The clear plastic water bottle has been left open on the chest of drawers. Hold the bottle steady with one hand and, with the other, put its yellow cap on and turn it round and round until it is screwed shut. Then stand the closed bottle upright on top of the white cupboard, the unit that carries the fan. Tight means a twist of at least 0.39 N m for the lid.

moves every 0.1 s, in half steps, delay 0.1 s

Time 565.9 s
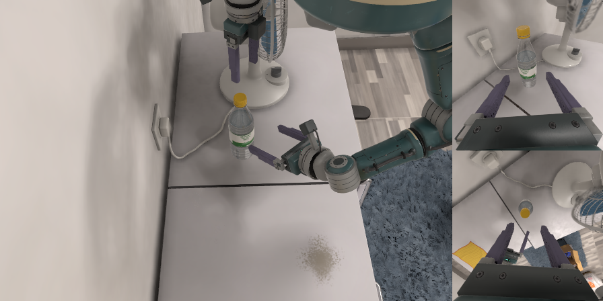C556 R502666417500600500558500582059e515613470 L512704399444543571578500562080e595659374

done
